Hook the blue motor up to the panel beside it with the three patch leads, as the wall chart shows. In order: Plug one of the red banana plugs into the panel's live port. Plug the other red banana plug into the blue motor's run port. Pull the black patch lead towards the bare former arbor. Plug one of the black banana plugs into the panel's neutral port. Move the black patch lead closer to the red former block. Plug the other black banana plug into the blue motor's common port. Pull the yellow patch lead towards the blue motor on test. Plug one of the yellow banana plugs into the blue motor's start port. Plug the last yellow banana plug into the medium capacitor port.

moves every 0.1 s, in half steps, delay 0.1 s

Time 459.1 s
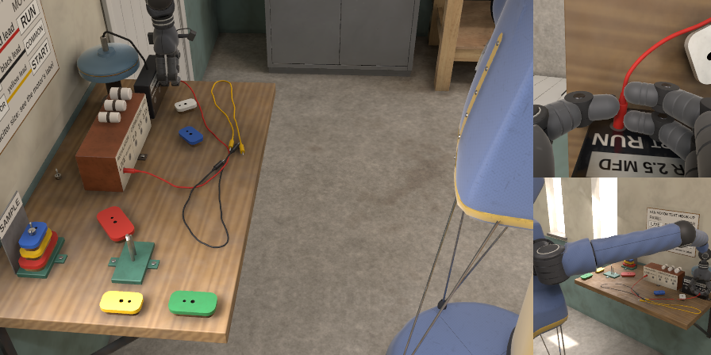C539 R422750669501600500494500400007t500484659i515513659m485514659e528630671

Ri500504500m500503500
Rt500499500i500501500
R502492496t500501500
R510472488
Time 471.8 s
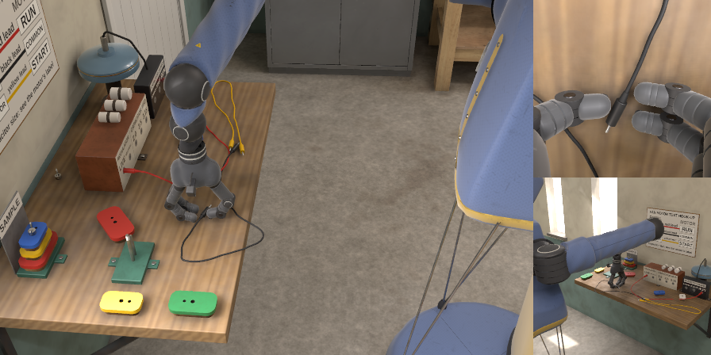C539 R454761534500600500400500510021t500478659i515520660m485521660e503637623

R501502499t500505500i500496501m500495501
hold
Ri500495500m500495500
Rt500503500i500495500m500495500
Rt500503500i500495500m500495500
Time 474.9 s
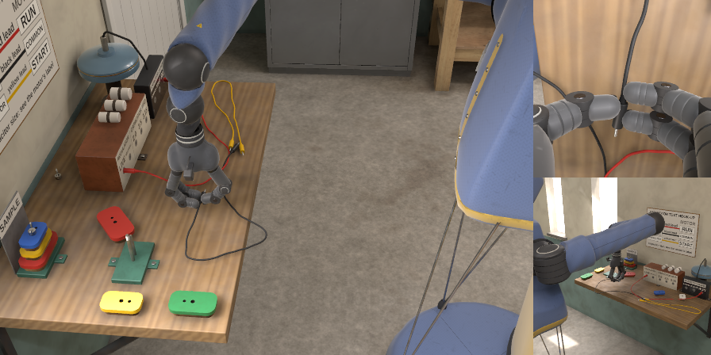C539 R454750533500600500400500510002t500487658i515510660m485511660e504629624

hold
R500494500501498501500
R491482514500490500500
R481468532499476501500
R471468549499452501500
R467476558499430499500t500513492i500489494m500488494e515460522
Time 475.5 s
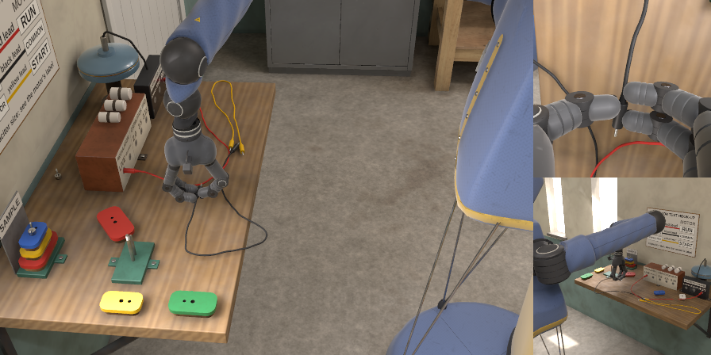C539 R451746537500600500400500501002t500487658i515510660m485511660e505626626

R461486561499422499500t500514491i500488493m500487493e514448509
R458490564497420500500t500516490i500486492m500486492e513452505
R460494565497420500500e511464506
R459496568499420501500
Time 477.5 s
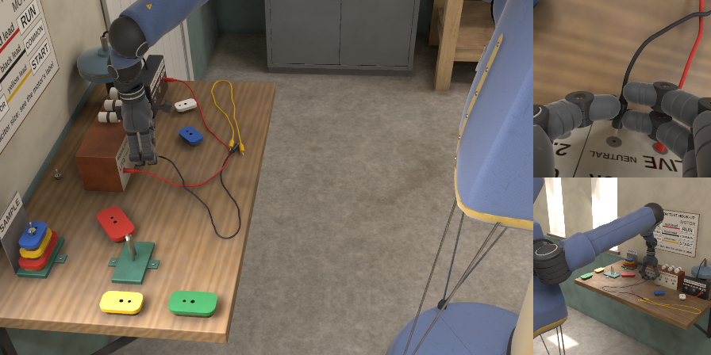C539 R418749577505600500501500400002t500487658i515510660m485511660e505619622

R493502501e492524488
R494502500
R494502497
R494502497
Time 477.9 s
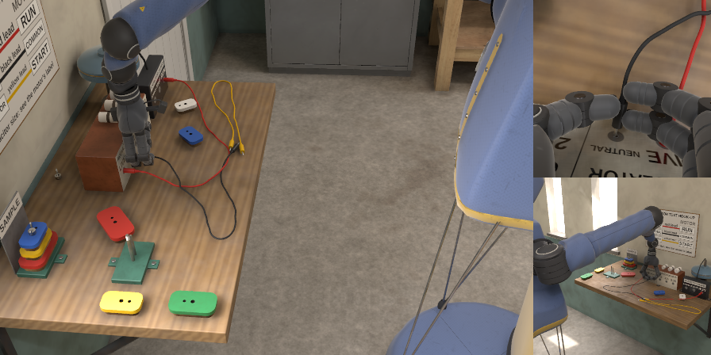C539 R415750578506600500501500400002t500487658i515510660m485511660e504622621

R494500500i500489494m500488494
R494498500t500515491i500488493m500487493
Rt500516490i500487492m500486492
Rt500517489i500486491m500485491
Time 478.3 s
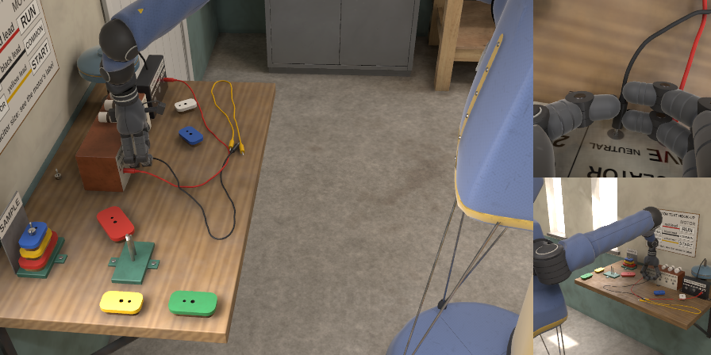C539 R414751578506600501501501400002t500487658i515510660m485511660e504623619

hold
hold
R496496498499500496500
R492492497499500490500
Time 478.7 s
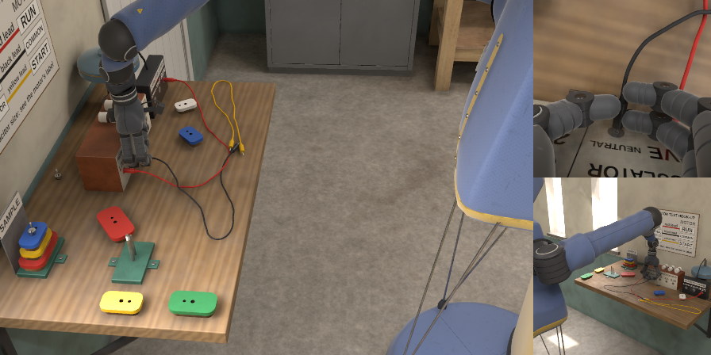C539 R414751578506600500501500400001t500487658i515510660m485511660e504623619

R487494498
R485496498
R484496501
R487496501500500503500
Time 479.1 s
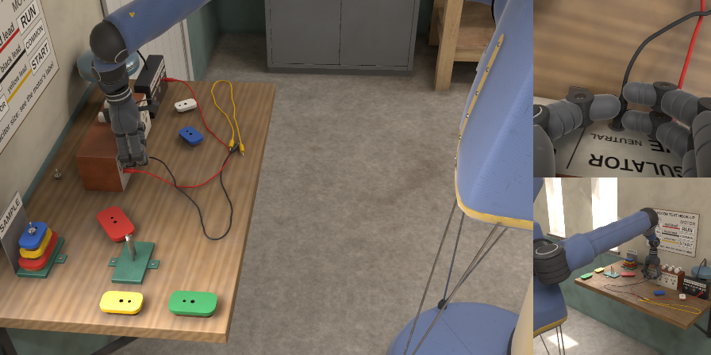C539 R412750578510600500501500400001t500487659i515510660m485511660e502625614

R487496501
hold
hold
R497496497
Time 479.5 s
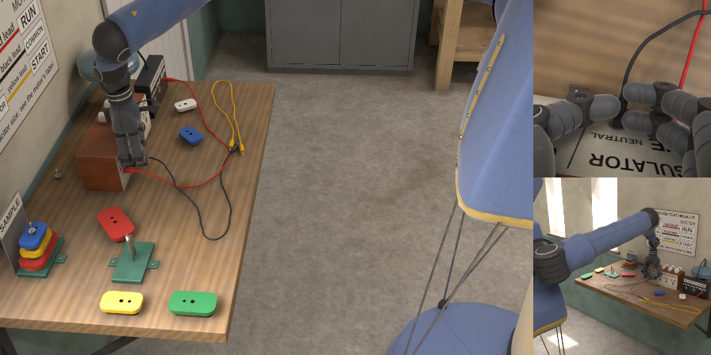C539 R412750578508600500501500400001t500487659i515510660m485511660e502625615

R504494496
R506494497
hold
hold
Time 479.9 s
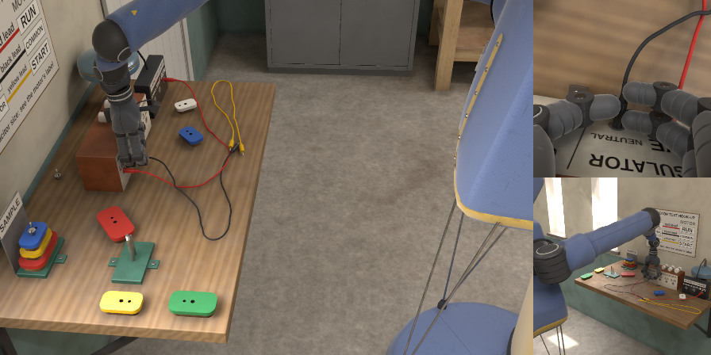C539 R412750578508600500501500400001t500487659i515510660m485511660e503625616

R504496496t500515490i500488493m500487493
Rt500507495i500496496m500495496
Rt500497499i500505499m500504499
Rt500494501i500508500m500507500
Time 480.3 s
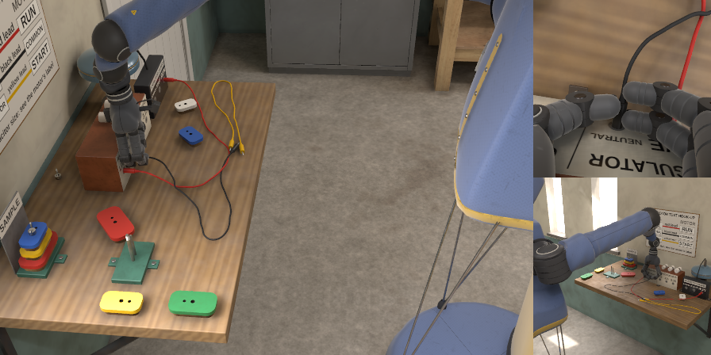C539 R412750578508600500501500400002t500487659i515510660m485511660e503624616

Rt500493500i500508500m500508500
Rm500506501
Rt500498500i500502500
hold
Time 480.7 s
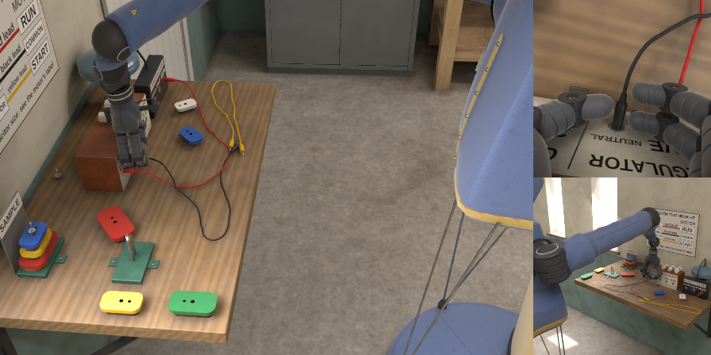C539 R412750578509600500501500400016t500480658i515518660m485517659e503625616

R507488496500502500500t500501500
R519468494501508501500
R539456486503526503500
R562456478501554501500m500499500e523482566
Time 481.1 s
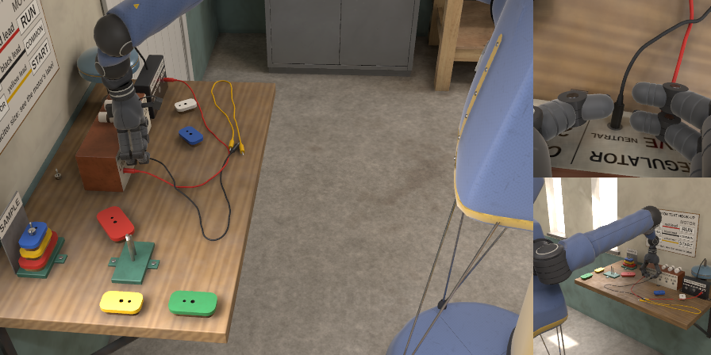C539 R415746577508600500496500400016t500480658i515518660m485519660e504622618

R576468470501570501500e526494574
R582482465501572501500
R586492460501570501500
R585496462501570501500
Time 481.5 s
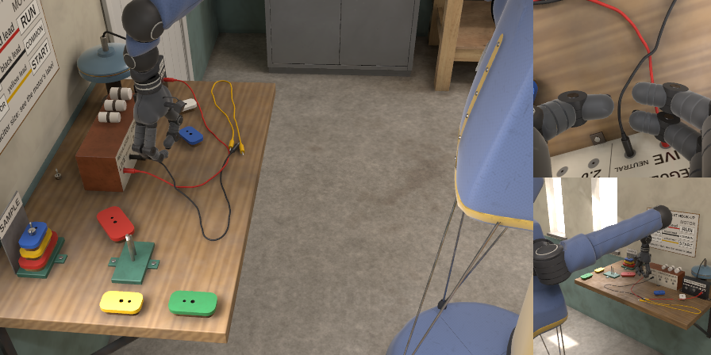C539 R431740570504600497447500415016t500481658i515518660m485518660e510619635

R585498462503570500500e513524540
R586498460503570500500e510522531
R585496459503564500500e508500517
R583500460503554500500e506476500
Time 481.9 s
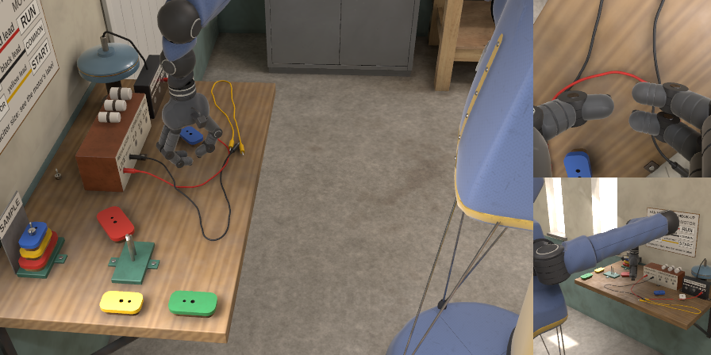C539 R450740562500600497411499454016t500481658i515518660m485518660e513623646

R573504464504536499500e501462483
R553506472e498470480
R527504485501502499500
R513502496
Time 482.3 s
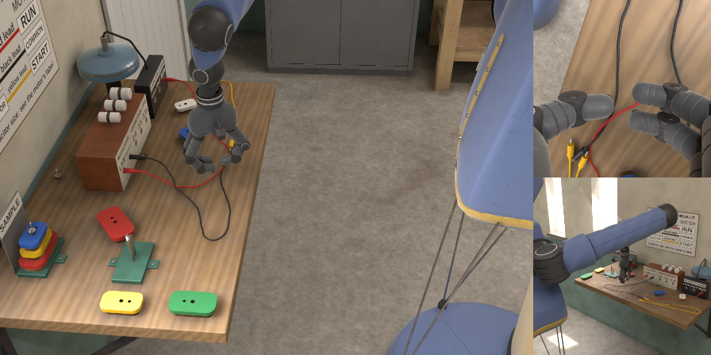C539 R464741555499600500403499474016t500481658i515518660m485518660e514616644

hold
R501498499
hold
R502512496t500497500i500503500m500503500
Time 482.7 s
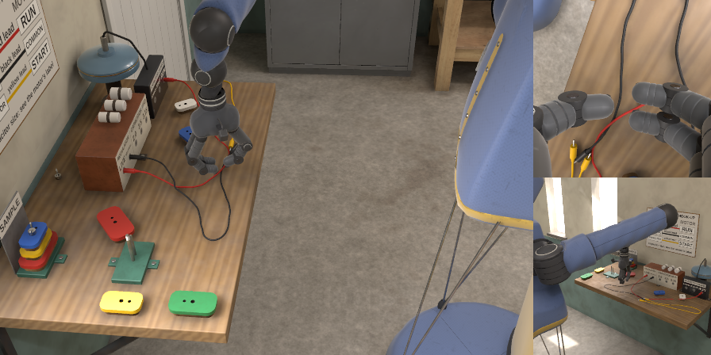C539 R464742556500600500403500474016t500481658i515518660m485518660e514616644

R503540497
R503558497
R501560499i500501500e489540494
R503552497e490532493
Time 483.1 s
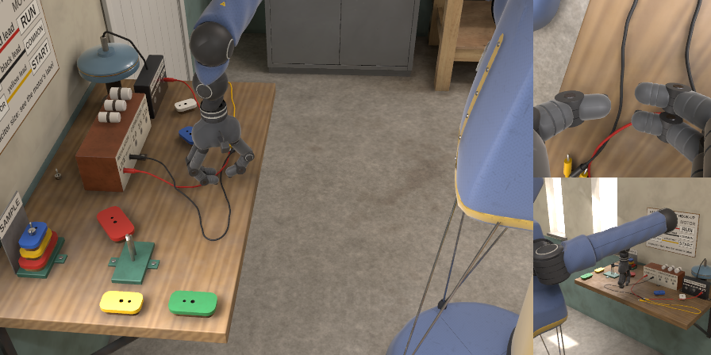C539 R465751555500600500404500474021t500478658i515521660m485521660e513622644

R503538497
R503526497
R501520499
R501514499
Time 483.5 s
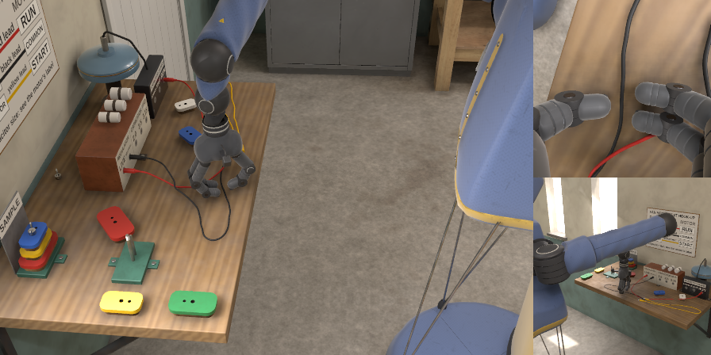C539 R465760555500600500404500474021t500478658i515521660m485521660e511627642

hold
hold
Rt500504501i500496501m500497501
Rt500505501m500496501
Rt500505500i500496500
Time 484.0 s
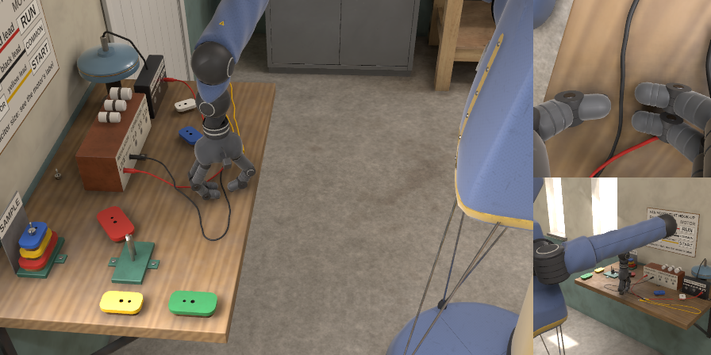C539 R465761555500600500403500474020t500478658i515521660m485520660e511629642

Rt500504500i500495500m500495500
Rt500503500i500495500m500495500
Rt500503500i500495500m500495500
Rt500503500i500495500m500496500
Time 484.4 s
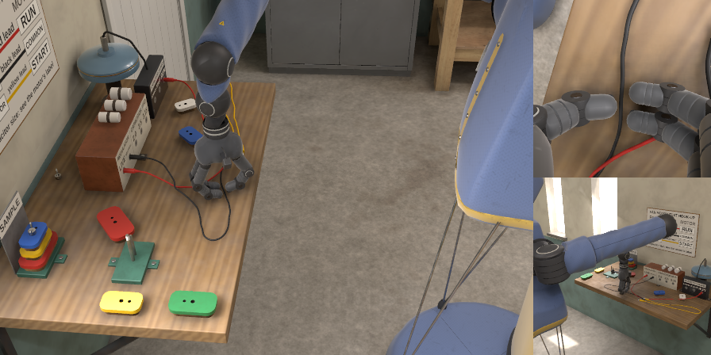C539 R465761555500600500404500474009t500484658i515515660m485515660e511628642

Rt500503500i500495500m500496500
Rt500503500i500496500m500496500
Rt500504501i500496501m500496501
Rm500496501
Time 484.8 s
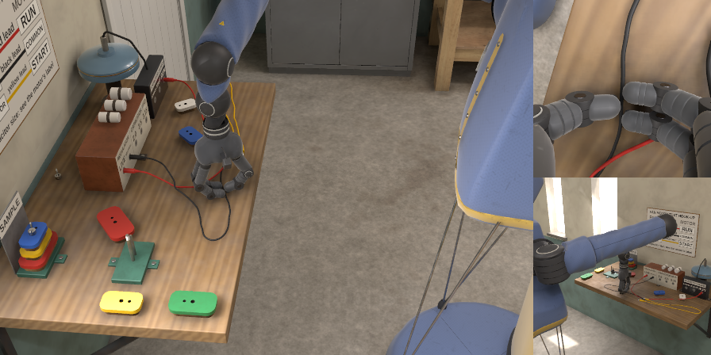C539 R465761555500600500404500474000t500487658i515509659m485510659e511629642

Rt500504501i500496501m500496501
Rt500504500i500495500m500495500
Rt500502500m500495500
Rt500506496i500494497m500494497
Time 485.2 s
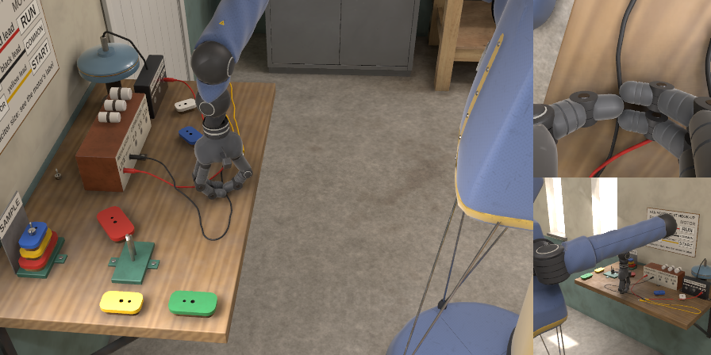C539 R465761555500600500404500474000t500490659i515507661m485507661e511628642

Rt500513491i500489493m500490493
Rt500518487i500486490m500486490
Rt500517488
R501500499m500487492
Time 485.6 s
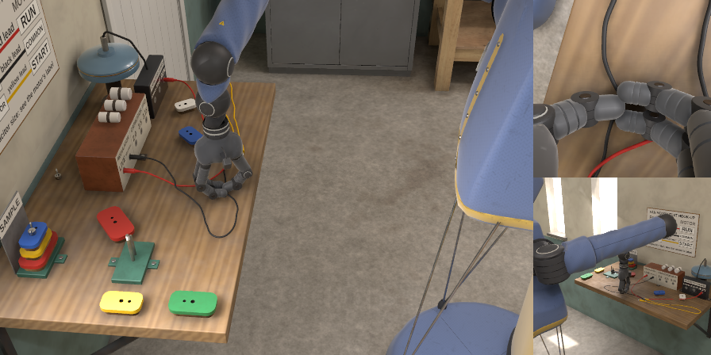C539 R465761555500600500404500474000t500491658i515505660m485505660e511629642

R501494499
R501486499
R501474499
R500462497
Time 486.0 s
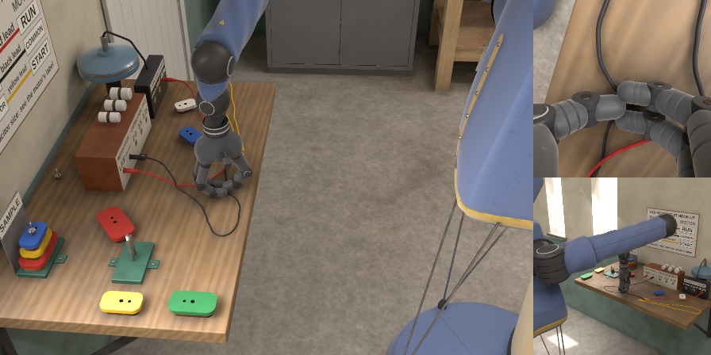C539 R465760555500600500404500474000t500492658i515505660m485505660e511628643

R500454497e506472500
R501452499e507468502
R501468499
hold
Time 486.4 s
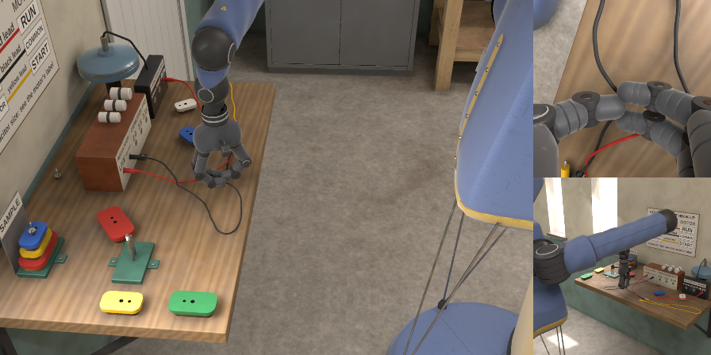C539 R465751555500600500404499474000t500492658i515505660m485505660e513622643

hold
hold
R501498475
R502500449
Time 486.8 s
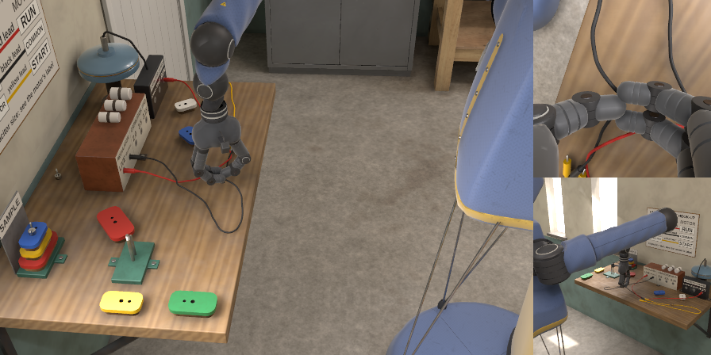C539 R465750555500600500404500474000t500492658i515505660m485505660e513621643

R502502427500496500500
R502504414500492500500e471510431
R500510409500490500500e470510421
R502516411500488500500i500487492e473516424
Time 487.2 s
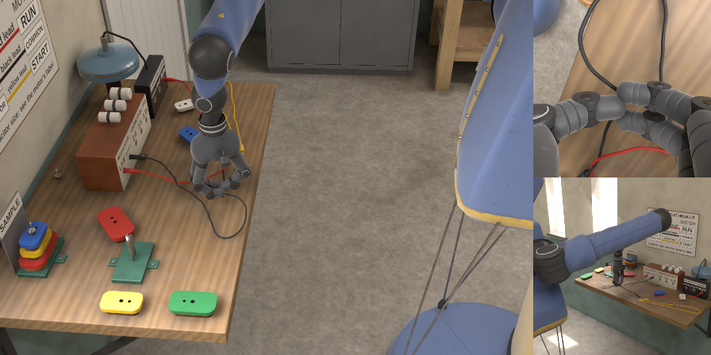C539 R465751544500600500404500472000t500492658i515504660m485505660e508623632

R502524414500486500500e474524423
R501526419500488503500e478524430
R502520435500494503500
R501512458
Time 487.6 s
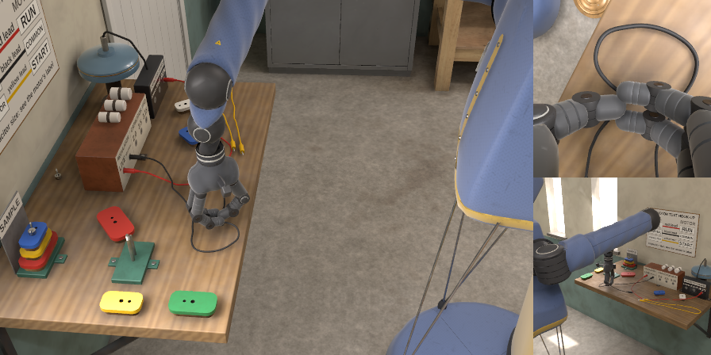C539 R465756522500600500408500462000t500492658i515504660m485505660e502626615

R501506480
hold
hold
hold
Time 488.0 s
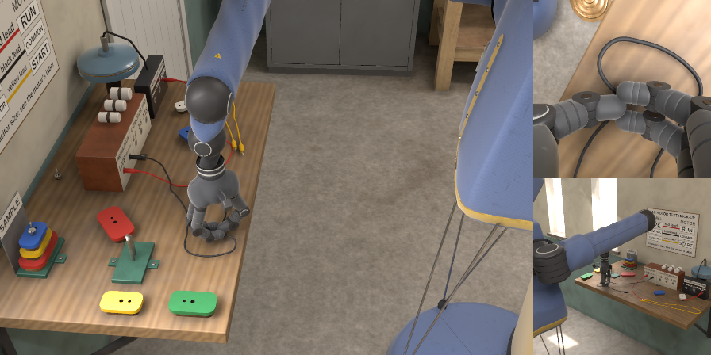C539 R465758517500600500408500462000t500492658i515504660m485505660e501628610

R503498497500498500500
Rt500514490i500489493m500489493
Rt500504494i500499496m500499496
Rt500491499i500511499m500511499
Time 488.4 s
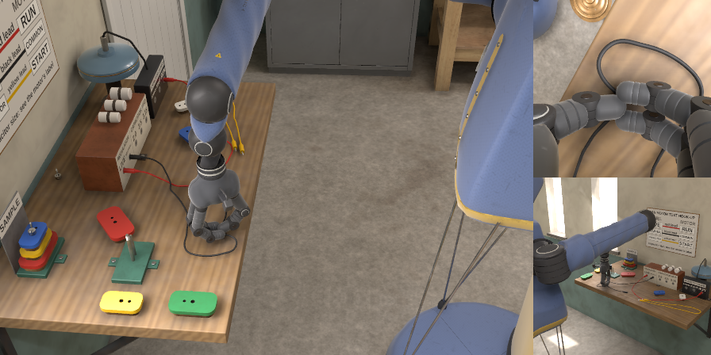C539 R465758517500600500408500461000t500492658i515504660m485505660e501628610

Rt500485501i500517501m500516501
Rt500484502i500518502m500517502
Rt500491502i500514502m500514502
Ri500509500m500509500
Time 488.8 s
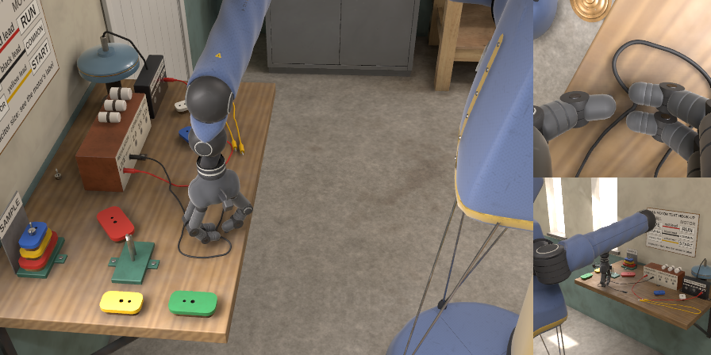C539 R465758517500600500408500461016t500480658i515518660m485518660e501628610

Rm500506500
R500488500500502500500t500501500i500502500m500503500
R500466503500504500500m500500501
R502444514500508500500i500498500m500498500
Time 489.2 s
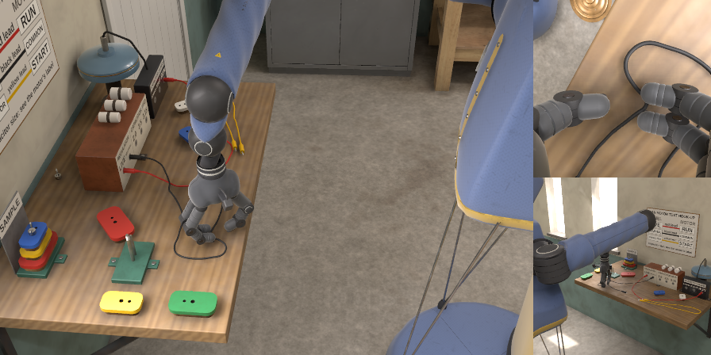C539 R465758517500600500408500461028t500477659i515527660m485526660e501628610

R502430531500516500500i500497500m500497501e514462536
R503434550500522500500i500496500m500497500e520462550
R503454568501522499500i500496500m500497500e522476564
R506474582501522499500i500496500m500497500e523492574
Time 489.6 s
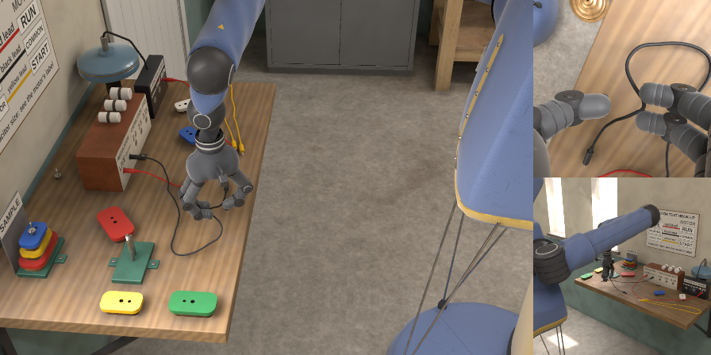C539 R465744524499600500404499472025t500478659i515525660m485524661e504620619

R504486586501524499500i500496500e524498576
R504496586501522499500m500498500e526502574
R504500586500518500500e529506575
R505502575500514500500e526506563
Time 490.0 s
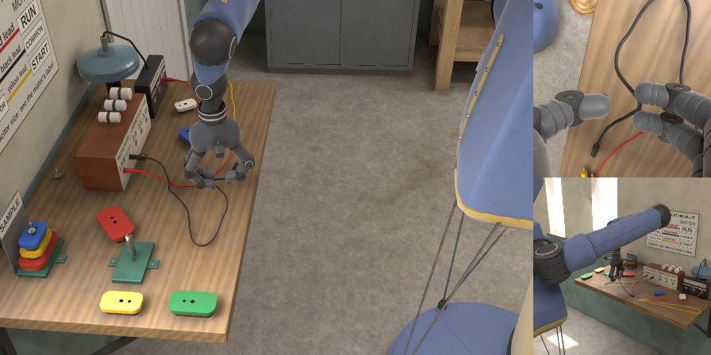C539 R466741543500600500401500489021t500478659i515520660m485521660e510618635

R504504554
R503504530
R500502511501500499500
Ri500500499
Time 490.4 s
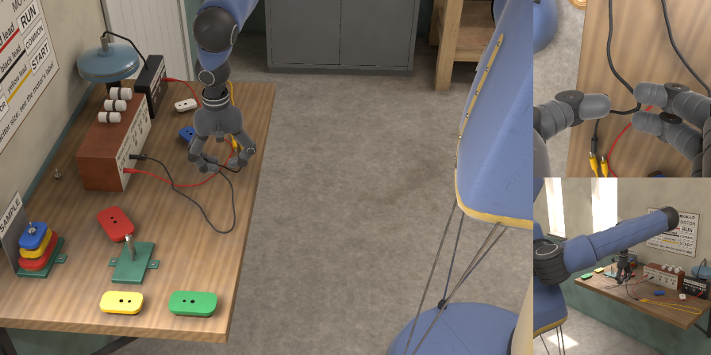C539 R466742555500600499400499495020t500478659i515520660m485520660e515619646

Ri500501499
hold
hold
Ri500501500
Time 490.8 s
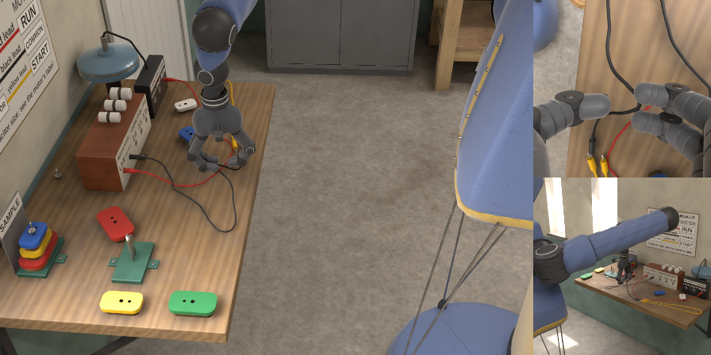C539 R466742556500600500400500495021t500478659i515520660m485520660e515619646

R502498496t500504500i500497501m500496500
R502504479t500505500i500496501m500495500
R501512458t500505500m500495500
R499522438500494500500t500504500i500495500m500495500
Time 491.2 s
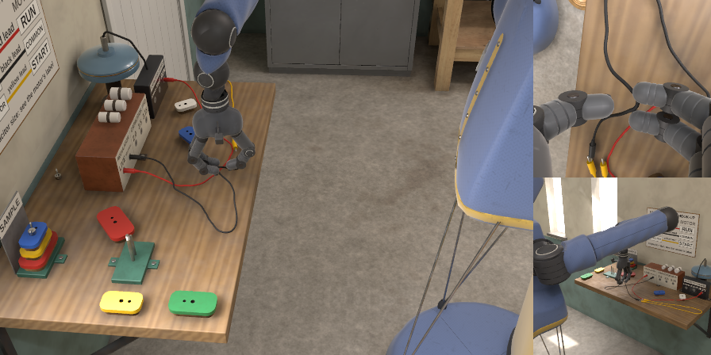C539 R466743553500600500400500495014t500481659i515518660m485517660e514619645

R500530426500488500500t500503500i500494500m500495500e470522438
R500538424501484501500t500503500m500495500e468522431
R500540424501480501500t500504500i500494500m500495500e471526434
R500542426499480501500t500504500i500494500m500495500e474534437
